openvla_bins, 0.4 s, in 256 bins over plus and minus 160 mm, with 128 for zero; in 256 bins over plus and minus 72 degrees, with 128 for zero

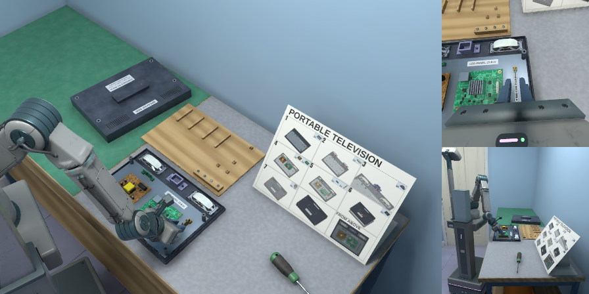R -126 232 1440, 44 15 89, 74 50 -45, 18. Base. Camera 1286, -1 -66 -75

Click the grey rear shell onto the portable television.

124 106 118 127 129 128 134 128 128 128
